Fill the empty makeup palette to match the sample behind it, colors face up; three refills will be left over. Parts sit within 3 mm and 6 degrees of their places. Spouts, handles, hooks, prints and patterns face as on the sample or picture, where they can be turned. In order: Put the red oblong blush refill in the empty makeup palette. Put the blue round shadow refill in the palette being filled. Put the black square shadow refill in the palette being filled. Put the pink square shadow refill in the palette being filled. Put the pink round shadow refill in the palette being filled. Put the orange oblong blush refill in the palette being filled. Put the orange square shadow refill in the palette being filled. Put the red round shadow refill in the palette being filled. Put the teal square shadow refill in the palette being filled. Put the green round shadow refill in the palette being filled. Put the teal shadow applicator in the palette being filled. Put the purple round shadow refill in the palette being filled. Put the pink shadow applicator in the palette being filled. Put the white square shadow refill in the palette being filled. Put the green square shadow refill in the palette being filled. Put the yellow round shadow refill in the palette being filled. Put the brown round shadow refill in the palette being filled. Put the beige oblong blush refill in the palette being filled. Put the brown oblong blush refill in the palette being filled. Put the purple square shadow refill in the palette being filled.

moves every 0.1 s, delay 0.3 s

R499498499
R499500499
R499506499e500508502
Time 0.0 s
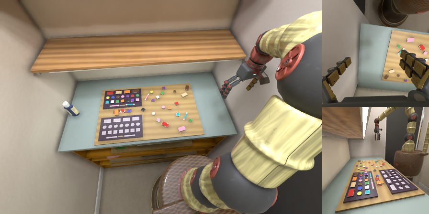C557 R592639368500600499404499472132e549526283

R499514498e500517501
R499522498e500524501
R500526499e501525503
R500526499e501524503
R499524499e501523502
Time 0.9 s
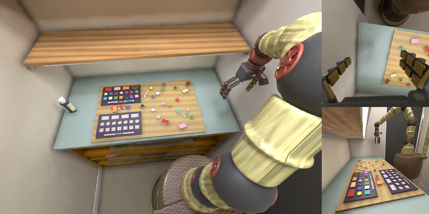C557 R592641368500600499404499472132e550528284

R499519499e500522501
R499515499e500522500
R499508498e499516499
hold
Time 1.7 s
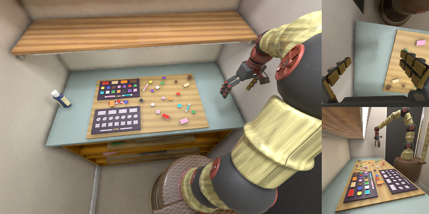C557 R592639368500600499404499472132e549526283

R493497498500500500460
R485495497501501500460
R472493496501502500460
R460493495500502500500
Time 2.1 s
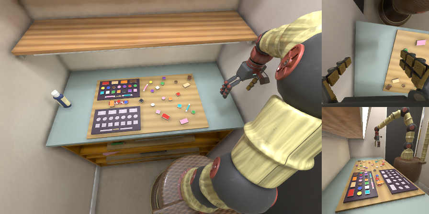C557 R592639368500600499404499472132e549527284

R449494495500502500460
R443496495500502500460
R440497495500503501460
R439498494500503501460
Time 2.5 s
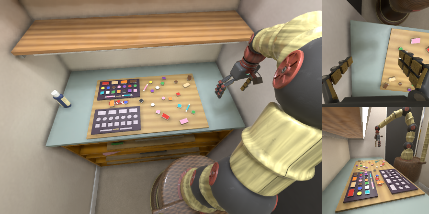C557 R584638367500600500403500474126e545525279

R440499494500502501460
R440500494500502502463
R440499495500503502500
R440499495
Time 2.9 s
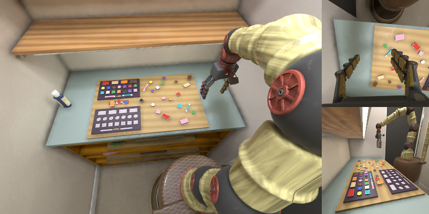C557 R559636366501600500402501478087e541524272

R441499495500502501500
R441500494500502502500
R441499494500503502500
R440499494500503502500
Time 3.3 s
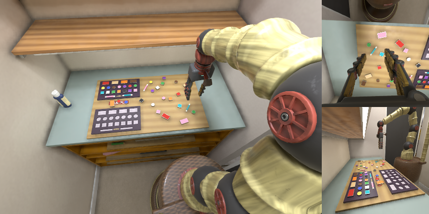C557 R538636364501600500402501481055e539524268

R440499495500503502500
R441499495500503502500
R441499495
R442499495500502501500
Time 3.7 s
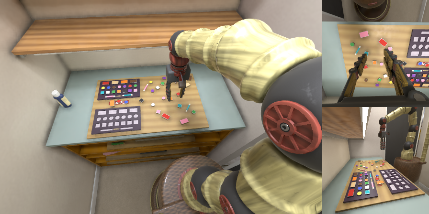C557 R512636362501600500401501485050e537524270

R448499496500502501500
R457499496500503502500
R470499497
R481499497
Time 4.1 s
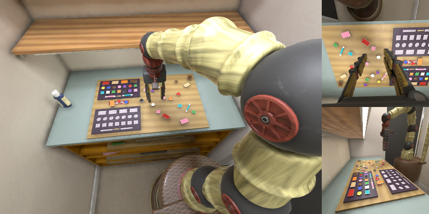C557 R491636360501600500401501488050e533525275

R492498499
R498499499
hold
hold
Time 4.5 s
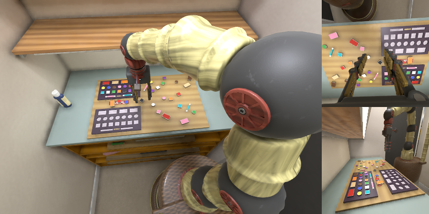C557 R475636359501600501400501491050e529526279

hold
hold
hold
R502497499
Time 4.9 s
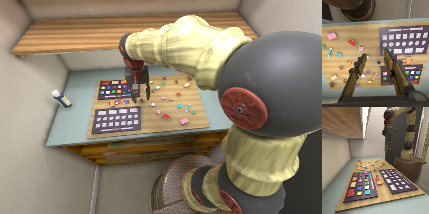C557 R474637358500600500400500491050e529526279

R503497499
hold
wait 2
R503502500500497500492
R507507500500494500500
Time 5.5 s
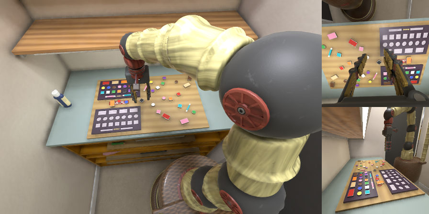C557 R474636358500600500400500491050e529526279

R514515499500489500500
R519521499500485500500
R523527499500482499500
R526530500500481499500
R527532500500481500500
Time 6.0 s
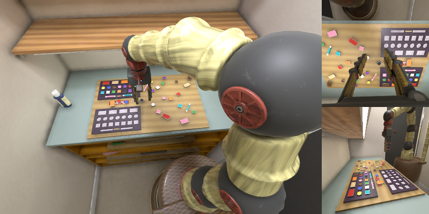C557 R476639359500600500401500485050e529526279

R527532499501481500500
R528532499501481500500
R527532499501480500500
R527533499500480499500
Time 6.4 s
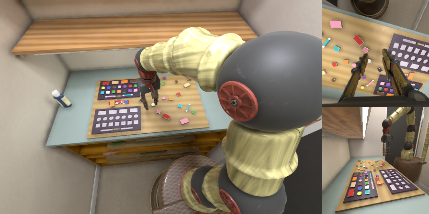C557 R486652359500600499409500458042e529527281

R527532499501480499500
R524529499501482499500
R521523499501484500500
R515516499500488500500
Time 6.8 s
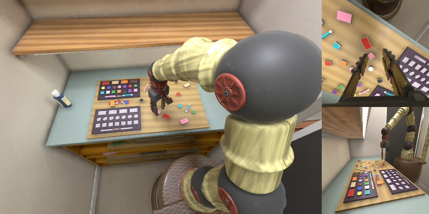C557 R496666359500600500424500435042e529529286

R510510499500492500500
R505504499501496500500
hold
hold
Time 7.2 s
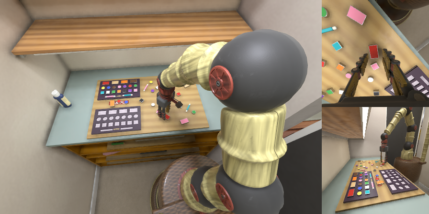C557 R503675358500600500439500421042e529531290

R501498500500500499500
hold
hold
hold
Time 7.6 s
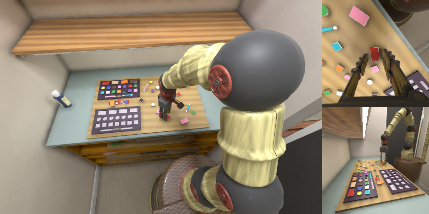C557 R505677358500600501443500417042e530532290

R502501499500497501500
R502505499500495501500
R502507500
R501506500500498500484
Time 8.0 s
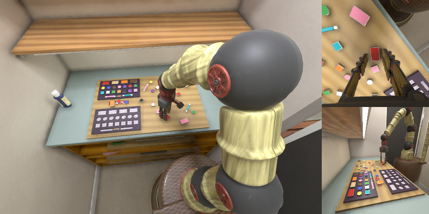C557 R505677358501600500444501417042e529532291

R501504499
R501502499
R501500499
hold
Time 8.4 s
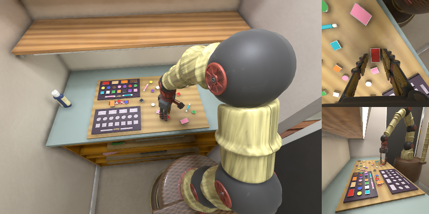C557 R505680358500600500448500415042e529533293

hold
hold
hold
R501498499500500500486
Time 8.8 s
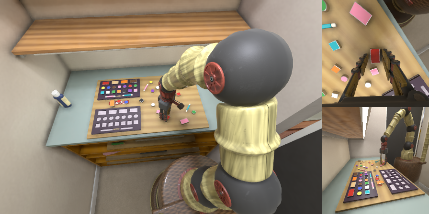C557 R505681358500600500448500415042e529533293

hold
hold
R501498500500500500492
R501493500
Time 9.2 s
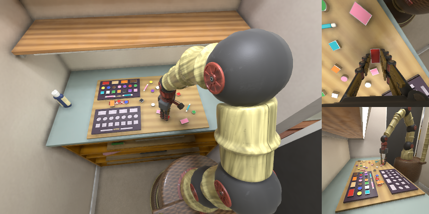C557 R505681358500600500448500415028e529533293

R500486500
R496482499500499500500
R489481499500497500500
R477483501500494500500
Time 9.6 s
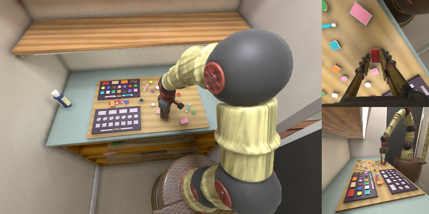C557 R505680358500600500448500415028e529533293

R465486503500493501500
R455492503500491501500
R449495503500490501500
R446497502500490501500
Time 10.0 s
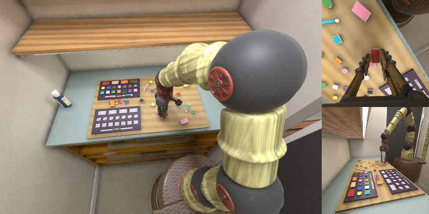C557 R500674359500600500452501413028e528531289

R446498503500490501500
R447498503500490501500
R447499503500490501500
R447498503500490501500
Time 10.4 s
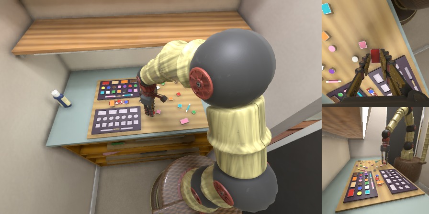C557 R481672360501600500463501407028e521533293

R447499503500490501500
R446498503500490502500
R446499503500490502500
R447499503500490501500
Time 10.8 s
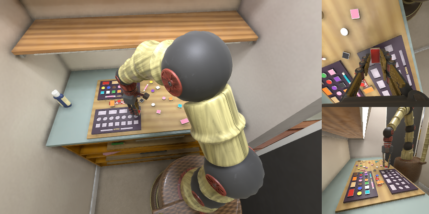C557 R462672361501600500475501403028e511536298

R447501503500490501500
R447503503500490501500
R448503503500490501500
R453504503500491501500
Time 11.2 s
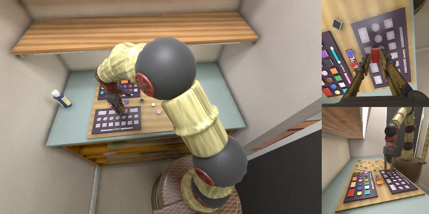C557 R437672363501600500490500400028e499542303

R461504502500492501500
R473504501500494502500
R484503501501496502500
R494501500
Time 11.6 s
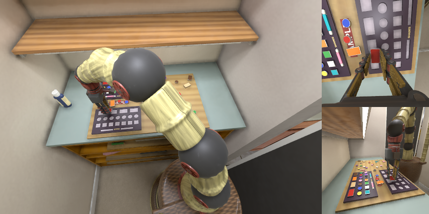C557 R417674364501600500504500400028e487550307

hold
R501498499500500500500
hold
hold
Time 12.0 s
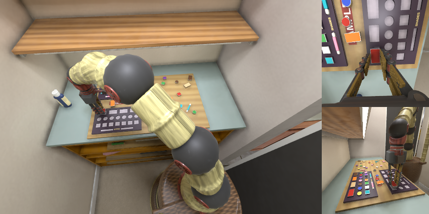C557 R408676365500600500510500401028e482554308

R500501500
R500504500
R500507500
R501506499
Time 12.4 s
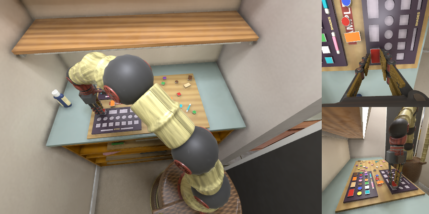C557 R408676365500600500510500401028e481554309

R502505499
R502503499
hold
hold
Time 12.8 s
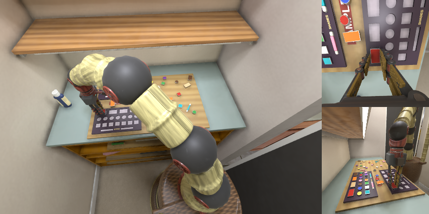C557 R408678365500600500510500401028e480556309

R501499499
hold
hold
R501499499500500500510
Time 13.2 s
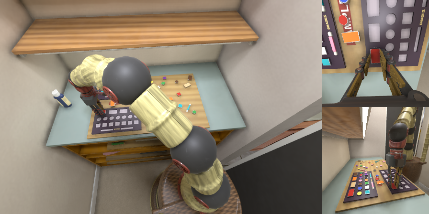C557 R408680365500600500510500401028e480556310

R501499499500500500507
hold
hold
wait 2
R502494499
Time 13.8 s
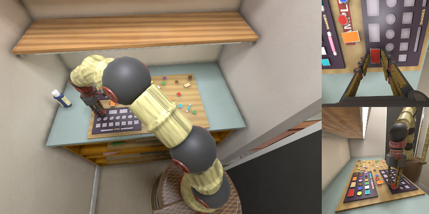C557 R408680365500600500510500401037e480556310

R502489499
R504484501
R508485503
R516489508
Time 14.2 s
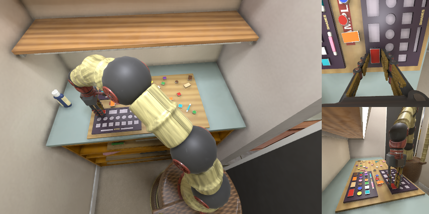C557 R408680365500600500510500401035e480556309

R525494513
R534497518
R540498522
R543499523
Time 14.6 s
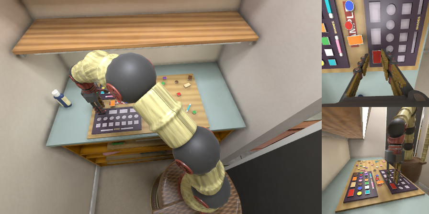C557 R412675367500600500510500401035e483553309

R544500524
R541502522
R537504519
R529504515
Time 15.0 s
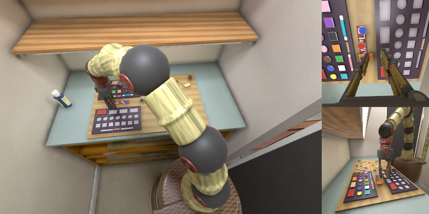C557 R425675375500600500510500401035e490551312

R520503510
R511502505
R505500501
hold
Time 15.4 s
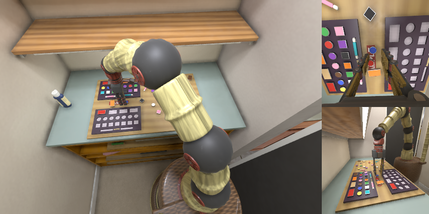C557 R440677383499600500510500401035e496550315

hold
hold
R502501500
R503504500
R503507500
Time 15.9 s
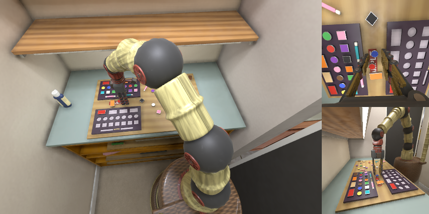C557 R442677384500600500510500401035e498550316

R502506499500500500487
R501504499
R501501499
hold
